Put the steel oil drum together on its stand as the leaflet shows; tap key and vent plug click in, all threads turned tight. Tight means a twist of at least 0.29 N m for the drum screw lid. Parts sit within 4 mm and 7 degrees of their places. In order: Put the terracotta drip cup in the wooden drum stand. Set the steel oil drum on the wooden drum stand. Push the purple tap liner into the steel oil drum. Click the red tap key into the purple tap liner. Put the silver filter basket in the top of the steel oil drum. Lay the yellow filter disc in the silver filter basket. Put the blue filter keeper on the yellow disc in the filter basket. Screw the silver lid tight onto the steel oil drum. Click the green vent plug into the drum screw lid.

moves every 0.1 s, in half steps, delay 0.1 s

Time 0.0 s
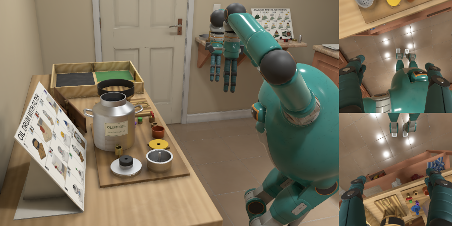C525 R556617600500600501493501400126t500425646i512574647m488574647e576572671 L558603532500600501507499600126t500575645i512426647m488426647e577568464

hold
R502492500e490508499 L502492500e488504501
R504476500500500502500e478514498 L504476500500500502500e474506504
R502458500e477506494 L504458500500500504500e470498506
R502446500500500502500e483496489 L504448500e473490512
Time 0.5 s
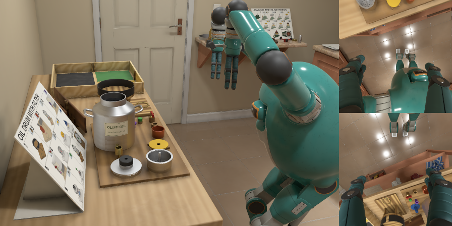C525 R557613600499600501493501400126t500425646i512574647m488574647e574574671 L558599532499600501507499600126t500575645i512426647m488426647e574569464

R504448500500500502500e489490489 L504448500e479486514
R504458500e497486490 L502456500500500500500e487482511
R500460500e503482490 L500458500e493480513
R498466500e505488488 L498466500e501480510
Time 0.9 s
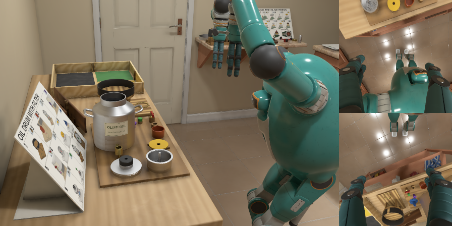C525 R557602600498600500493500400126t500425646i512574647m488574647e571572669 L559587532498600501507499600126t500575645i512426647m488426647e570566467

R494484500500500496500e505500490 L492486501500500496500e510480503
R492502501500500496500e501512492 L490500501500500496500e510488501
R492512501e494518495 L492510501
R496508500
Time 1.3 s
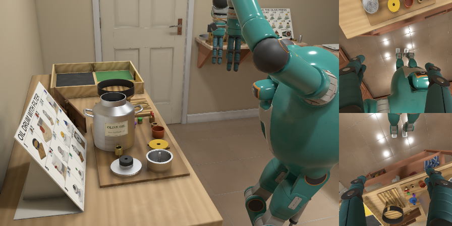C525 R557599600500600500493500400126t500425646i512574647m488574647e573571666 L558584532500600501507499600126t500575645i512426647m488426647e572562468

hold
hold
hold
L500498500 B506499505
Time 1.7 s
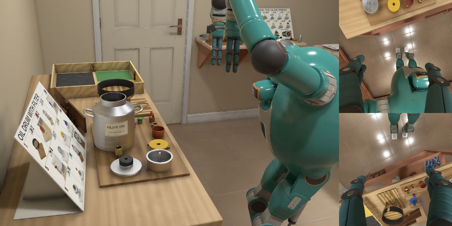C525 R556600600500600500493500400126t500425646i512574647m488574647e572572666 L558585532500600501507499600126t500575645i512426647m488426647e571563468

B518497514
B530495524
R488504503500500498500 B541494533
B551493540
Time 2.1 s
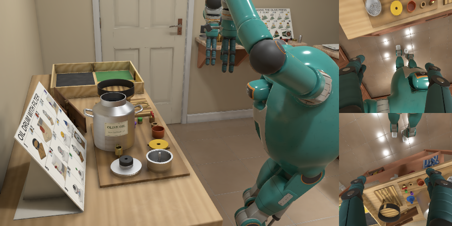C525 R543600597500600500500500400126t500425646i512574647m488574647e554572664 L549585530499600501501499600126t500575645i512426647m488426647e566563466

B558492545
B562492548
B563492550
B561492549
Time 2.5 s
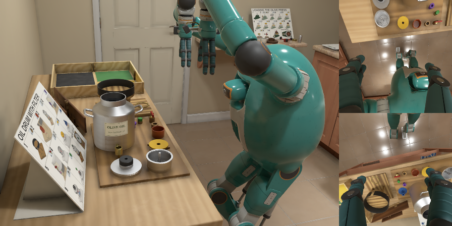C525 R517600589500600500512500401126t500425646i512574647m488574647e525572658 L532585522499600501488499599126t500575645i512426647m488426647e558563462

B557492546
B551493541
B543494535
B533495526
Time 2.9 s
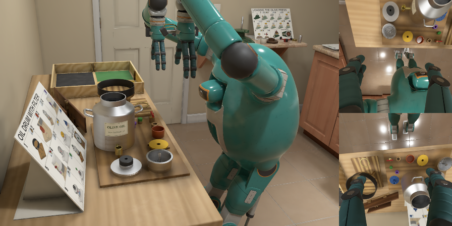C525 R491600576500600500525500403126t500425646i512574647m488574647e488572645 L514585512499600501475499597126t500575645i512426647m488426647e549563456

R506498500 B521497517
B509499507
L508498501500500500500
B498501498
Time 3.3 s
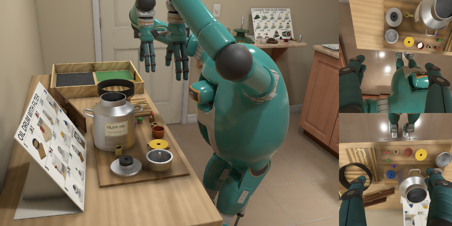C525 R483600571501600501529500404126t500425646i512574647m488574647e474572638 L509585508500600501471499596126t500575645i512426647m488426647e546563453

B492503494
B490503492
hold
hold
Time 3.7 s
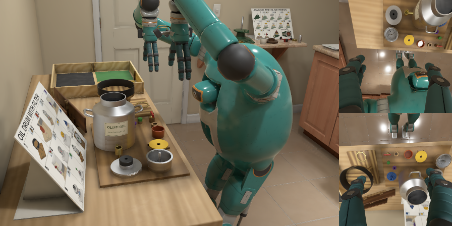C525 R487600572500600501528500404126t500425646i512574647m488574647e478572640 L512585509500600501472499596126t500575645i512426647m488426647e546563453

hold
L492502499500500500500
hold
hold
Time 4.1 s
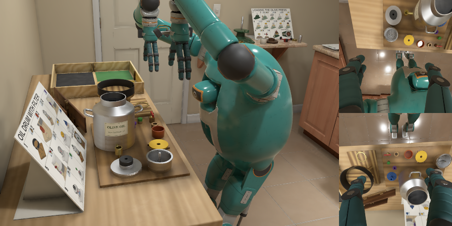C525 R486600572500600500528500404126t500425646i512574647m488574647e478572640 L511585509499600501472499596126t500575645i512426647m488426647e547563454

hold
hold
hold
hold
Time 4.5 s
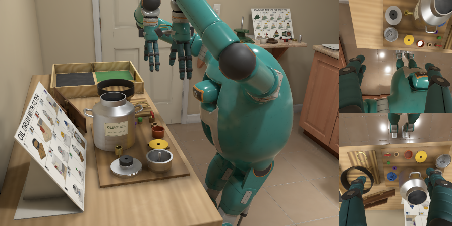C525 R487600573500600500528500404126t500425646i512574647m488574647e478572640 L512585509499600501472499596126t500575645i512426647m488426647e547563454

hold
hold
hold
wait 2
B499500499
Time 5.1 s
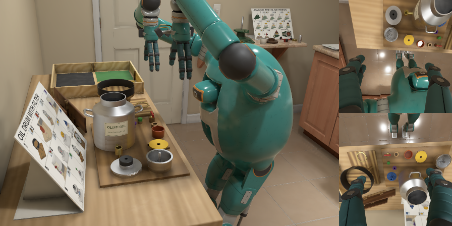C525 R487600573500600500528500404126t500425646i512574647m488574647e479572640 L512585509499600501472499596126t500575645i512426647m488426647e547563454

B496501497
B494501496
B495501496
R502502500t500503500i500497500m500497500 L502502498t500497500i500503500m500503500 B501500501
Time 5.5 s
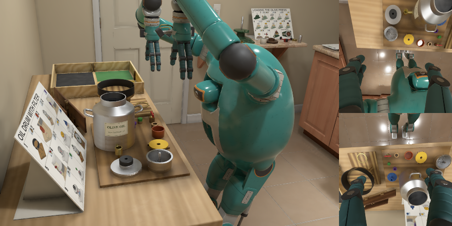C525 R489600574500600500527500404126t500425646i512574647m488574647e480572641 L513585510499600501473499596126t500575645i512426647m488426647e547563454

R501518492500494500500t500512500i500489500m500489500e500498500 L505516484500490500500t500488500i500512500m500512500e529496486
R500538480500486500500i500489500m500489500e500496498 L511530465500478500500t500488500i500512500m500512500e558494473
R512554471500480500500t500510499i500489499m500489499e500496494 L524538454500470500500t500490500i500511500m500511500e573496464
R521564466500472500500t500507499i500490499m500490499e499498488 L534540449500466500500t500493500i500511500m500511500e573506464
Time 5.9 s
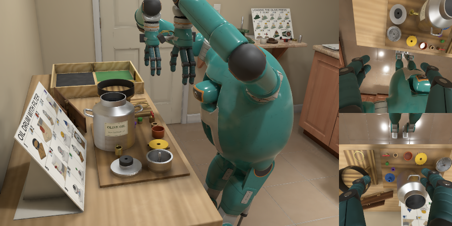C525 R488605570500600501534500406109t500436646i512563647m488563647e480572640 L514589505499600501463499593108t500564646i512438647m488438647e553562451

R517572465500470500500t500506500i500489500m500489500e497504482 L532542449500464500500t500494500i500511500m500511500
R511574467500470500500t500506500i500488500m500488500e492516479 L524544450500464500500t500495500i500511500m500511500
R510574469498468500500t500506500i500488500m500488500 L522544450500464500500t500494500i500511500m500511500
R512570471498468500500t500508500i500495500m500495500 L524540452500464500500t500493500i500511500m500511500
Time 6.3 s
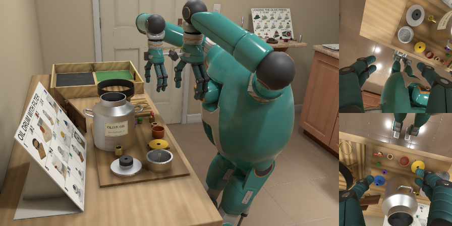C525 R492621563500600501554501416087t500444646i512549647m488549647e479573636 L521599494499600500439499579088t500556646i512451647m488451647e569565443

R514570473500468500500t500508500i500495500m500495500 L526538454500464500500t500492500i500511500m500511500
R512572473500468500500t500509500 L525538456500464500500t500491500i500512500m500512500
R510576475500470500500t500500501i500497500m500497500 L523538456500464498500t500491500i500512500m500512500
R508578477500470500500t500514499i500485499m500485499 L523538456500464498500t500491500i500510500m500510500
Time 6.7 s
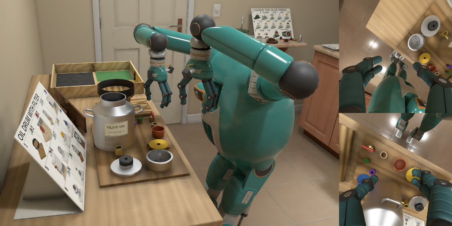C525 R495637557500600501573500432072t500454646i512543647m488543647e476583630 L526607484499600500420499559065t500546646i512465647m488465647e582569439

R507576481498472500500t500503500i500499500m500499500 L523538456500464500500t500491500i500506500m500506500
R505572488498474500500t500502499e497536488 L523538456500464500500t500489500i500504500m500504500
R505558494500480500500e497526492 L525536456500464500500i500501500m500501500
R502540498500488500500t500499500 L525538456500464500500t500490498i500509498m500509498
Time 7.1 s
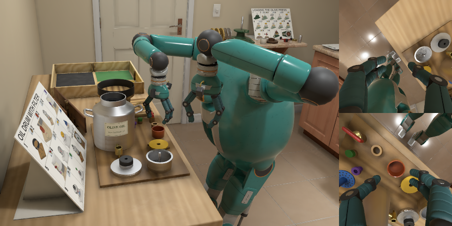C525 R496653554500600500586500448064t500458645i512540647m488540647e475593625 L531616474499600500406499535045t500534646i512473647m488473647e594572439

R500522498 L523538456498464500500t500497500i500501500m500501500
L523538456498464500500t500497500i500499500m500499500
R500502500 L524538454500464500500
L524540454500464500500
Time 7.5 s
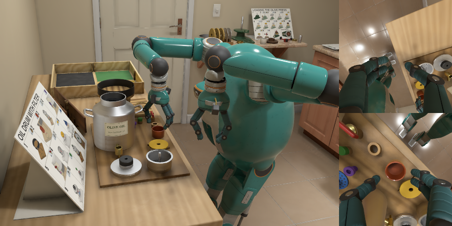C525 R497657553500600500587500451066t500457645i512541647m488541647e475596625 L537624464499600500400499508037t500529646i512475647m488475647e606573440

L524540452500464500500
L526542450500464500500
L526544450500464500500
L526544450500466500500
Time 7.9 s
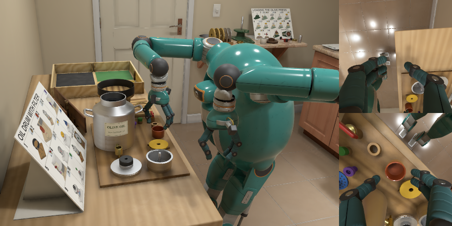C525 R497657553500600500587500451066t500457645i512541647m488541647e475596625 L542633453500600500402500481037t500528646i512473647m488473647e616573443

L523536456500470500500
L519528466500478500500
L511516481498488500500
L504506494
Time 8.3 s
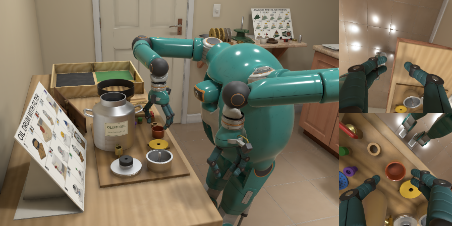C525 R497657553500600500587500451066t500457645i512541647m488541647e475596625 L547641444500600500408500462037t500528646i512473647m488473647e621572446

hold
L500500500
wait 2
R500510502
R502522504
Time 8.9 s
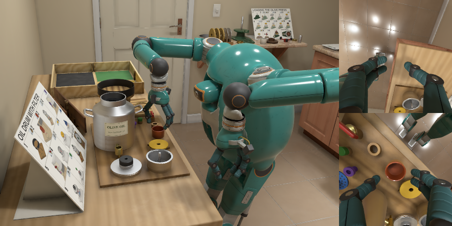C525 R497657553500600500587500451066t500457645i512541647m488541647e475596625 L547641444500600500408499461037t500528646i512473647m488473647e621572446

R502528506
R500528504t500504500i500496500m500496500
R500524502t500505500i500495500m500495500
R500520500t500505500i500495500m500495500
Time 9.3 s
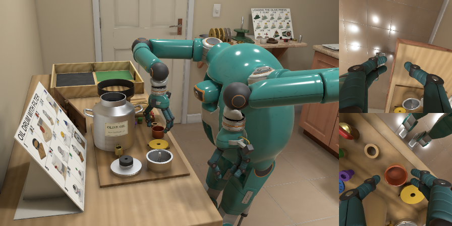C525 R497663554500600500587500451063t500459646i512540647m488540647e475600625 L547641444500600500408499461037t500528646i512473647m488473647e621572446

Rt500505500i500495500m500495500
R500504500t500505500i500495500m500495500
Rt500505500i500495500m500495500
R500500500t500505500i500495500m500495500
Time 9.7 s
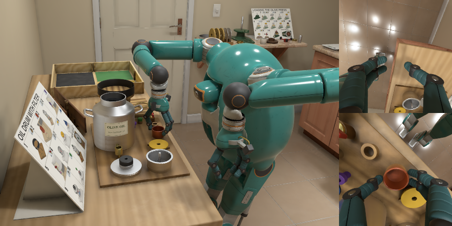C525 R497665554500600500587500451053t500465646i512534647m488534647e475601625 L547641444500600500408499461037t500528646i512473647m488473647e621572446

Rt500505500i500495500m500495500
Rt500503500i500498500m500498500
Rt500509498i500494499m500494499
Rt500516495i500489497m500489497
R500494500t500517495i500487497m500487497
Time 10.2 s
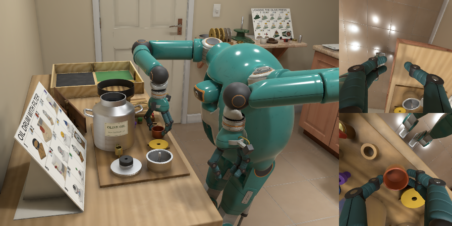C525 R497665554500600500587500451046t500468645i512531647m488532647e475601625 L547641444500600500408499461037t500528646i512473647m488473647e621572446

R500470502500504500500t500517495i500486497m500486497
R501444508500508500500
R499426532500516500500
R499422558500522500500
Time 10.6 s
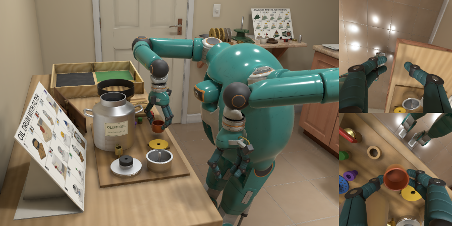C525 R497657556500600500585500447045t500469645i512531647m488531647e475597626 L547641444499600500408499461037t500528646i512473647m488473647e621572446

R497444585500526500500 L500500500
R496472601500526500500
R493492609500526500500e527484616
R489502611500528500500e540486619
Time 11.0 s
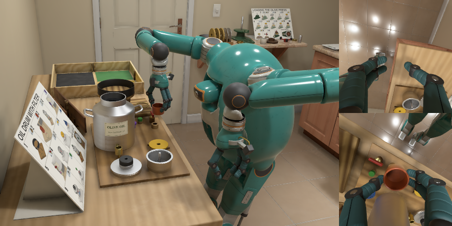C525 R496647575500600499573500432045t500469645i512531647m488531647e477590644 L547641444500600500408499461037t500528646i512473647m488473647e621572446

R481504610502530500500e552490618
R472504607502528498500e563488613
R464504603500528500500
R458508602500528500500
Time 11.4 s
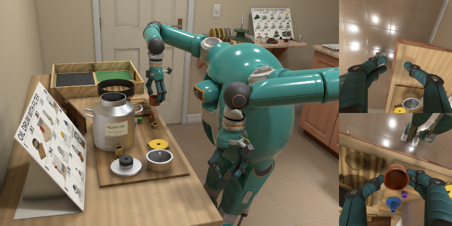C525 R491647599500600500557500418045t500469645i512531647m488531647e488587671 L547641444499600500408499461037t500528646i512473647m488473647e622572446

R450506598500528500500
R445512595502526500500
R447526587502524500500
R456540574502522500500
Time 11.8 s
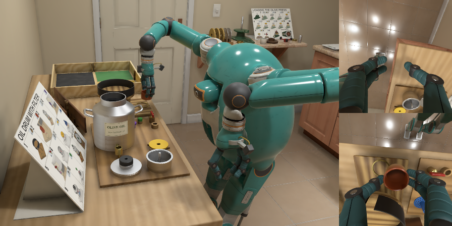C525 R480650620500600500539500408045t500469645i512531647m488531647e504584689 L547641444499600500408499461037t500528646i512473647m488473647e621572446

R472546546500516502500
R486542521500510502500
R496524506
R500510500
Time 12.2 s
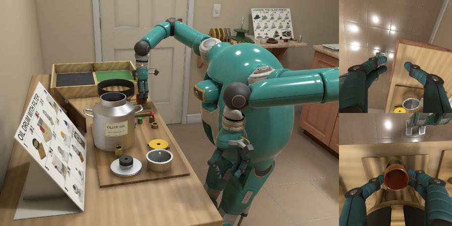C525 R475659629500600500528500404045t500469645i512531647m488531647e510585693 L547641444500600500408499461037t500528646i512473647m488473647e621572446

hold
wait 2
R500502500
R502506500500500498500
R502508500
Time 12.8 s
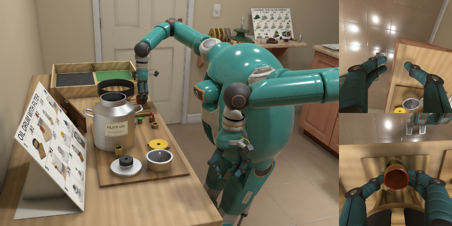C525 R475660629500600500529500404045t500469645i512531647m488531647e510586693 L547641444500600500408499461037t500528646i512473647m488473647e621572446

R502508500498500498500
R500508500
R500508500
R500508500
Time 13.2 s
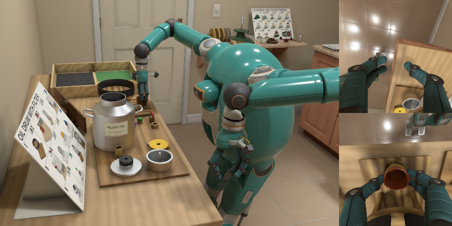C525 R475662629501600499528499404045t500469645i512531647m488531647e510587693 L547641444500600500408499461037t500528646i512473647m488473647e621572446

R500510500
R500510500
R500508500
R500506500
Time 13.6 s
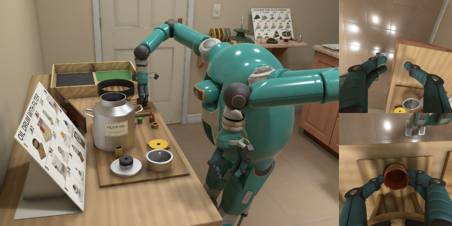C525 R475664629501600499529499404045t500469645i512531647m488531647e509587693 L547641444500600500408499461037t500528646i512473647m488473647e621572446

R500500500
hold
R500500500
hold
hold
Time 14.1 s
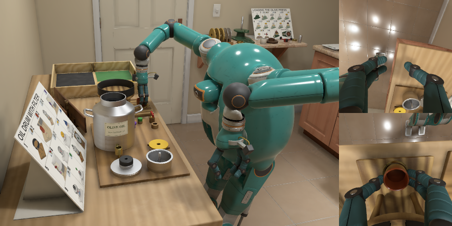C525 R475664629501600499528499404045t500469645i512531647m488531647e509587693 L547641444500600500408499461037t500528646i512473647m488473647e621572446

hold
Rt500509498i500492498m500492498
R500500500500498500500t500501500i500499500m500499500
Rt500499500i500501500m500501500
R500500500500502500500t500498500i500503500m500503500
Rt500497500i500504500m500504500
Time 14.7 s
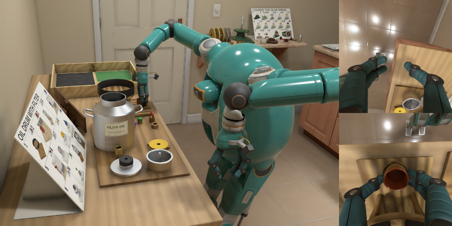C525 R475664629501600499529499404048t500467645i512532647m488533647e509587693 L547641444499600500408499461037t500528646i512473647m488473647e621572446

Rt500493500i500507500m500507500
Rt500492500i500507500
hold
Ri500502500m500502500
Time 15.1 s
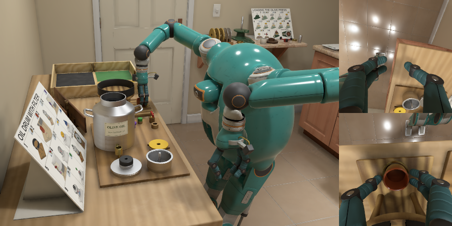C525 R475664629501600499528499404062t500460645i512539647m488539647e509587693 L547641444500600500408499461037t500528646i512473647m488473647e621572446

R500496500t500499500
R500472500
R502442498500498500500t500496500i500504500m500504500
R503416490500492500500t500488500i500513500m500513500
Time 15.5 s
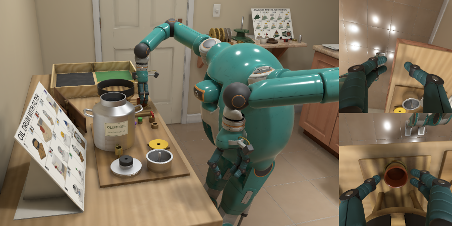C525 R475660629501600499528499404065t500458645i512540647m488540647e510587693 L547641444500600500408499461037t500528646i512473647m488473647e621572446

R504406476500486500500t500480500i500520500m500520500
R508412451500486500500t500482500i500518500m500518500
R512426427502484500500
R507446409502484500500
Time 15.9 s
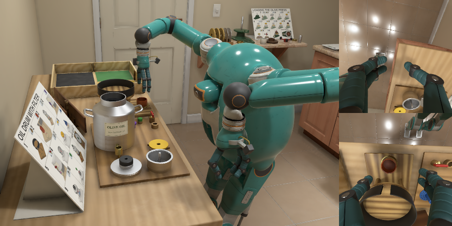C525 R477641621500600499537499407104t500438646i512560647m488560647e508582691 L547641444500600500408499461037t500528646i512473647m488473647e621572446

R500462400500484498500e423500422
R492468396500484498500
R482466397500482500500
R474468400500482500500
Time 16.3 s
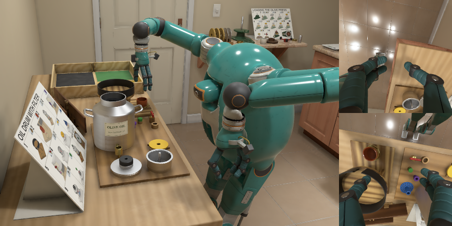C525 R476632599501600500549499413109t500436645i512562647m488562647e492582675 L547641444500600500408499461037t500528646i512473647m488473647e621572446

R470466400500482502500
R468466400500482502500
R466466402498482500500e472484400
R464468403498484500500e480482401
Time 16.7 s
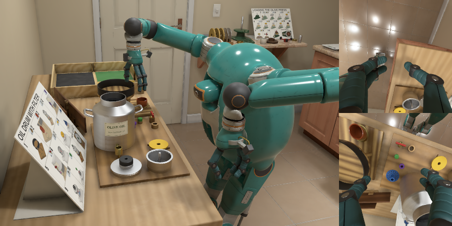C525 R469624577501600501560500420109t500436645i512562647m488562647e481582652 L547641444500600500408499461037t500528646i512473647m488473647e621572446

R462468403498484502500
R462470403500484502500
R462470403500484502500
R462478407500486502500
